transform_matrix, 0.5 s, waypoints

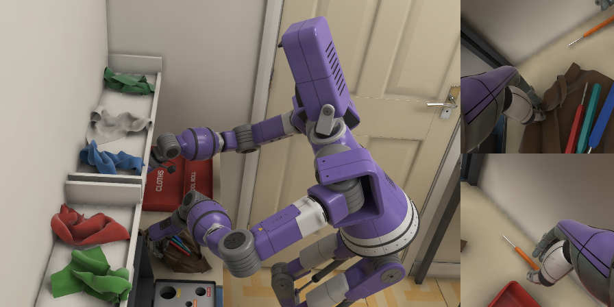R 676 -145 64, 14 4 -99, 94 30 15, 25, tips 15 27 125, 21 67 125, 4 67 126, -13 68 121. L 556 69 35, 0 0 -100, -99 -15 0, 0, tips 15 -37 126, 21 -53 126, 4 -50 127, -13 -47 122. Base. Camera 472 1266 1305, -7 -80 -59, -100 1 9
right matrix: -0.299 0.944 0.140 0.676 0.954 0.296 0.040 -0.145 -0.004 0.146 -0.989 0.064; gripper: 0.025; thumb: 0.015 0.027 0.125; index: 0.021 0.067 0.125; middle: 0.004 0.067 0.126; ring: -0.013 0.068 0.121
left matrix: 0.153 -0.988 -0.002 0.556 -0.988 -0.153 -0.003 0.069 0.003 0.002 -1.000 0.035; gripper: 0.000; thumb: 0.015 -0.037 0.126; index: 0.021 -0.053 0.126; middle: 0.004 -0.050 0.127; ring: -0.013 -0.047 0.122
base: 0.000 0.000 0.000

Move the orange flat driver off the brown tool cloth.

right matrix: -0.316 0.940 0.129 0.673 0.949 0.312 0.049 -0.143 0.006 0.138 -0.990 0.064; gripper: 0.026
left matrix: 0.153 -0.988 -0.001 0.556 -0.988 -0.153 -0.003 0.071 0.003 0.002 -1.000 0.032; thumb: 0.017 -0.058 0.118; index: 0.020 -0.041 0.121; middle: 0.005 -0.043 0.122; ring: -0.013 -0.048 0.122
